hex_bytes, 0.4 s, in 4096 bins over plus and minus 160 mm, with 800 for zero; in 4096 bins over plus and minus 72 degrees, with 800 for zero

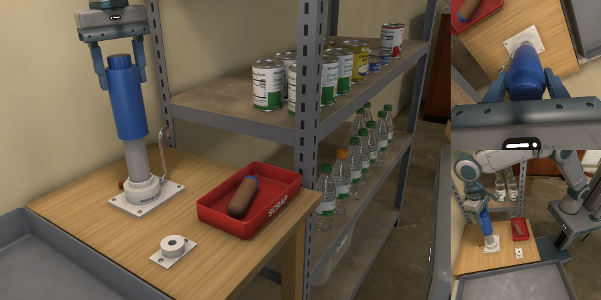R -193 163 660, 1 100 0, -86 1 -51, 59. Base. Camera 418, -2 43 90, 100 6 0

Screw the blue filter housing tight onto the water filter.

8087FCB9F7FB80051E8ED800800800
